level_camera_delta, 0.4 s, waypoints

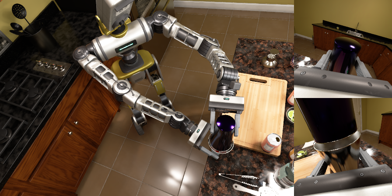R 126 836 258, 79 17 -58, -59 0 -81, 82. L 120 658 255, -23 17 -96, -97 0 23, 64. Camera 952, -18 83 53, 98 21 0

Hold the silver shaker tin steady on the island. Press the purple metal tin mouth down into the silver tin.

R500499500500500500490 L500510499502501500490
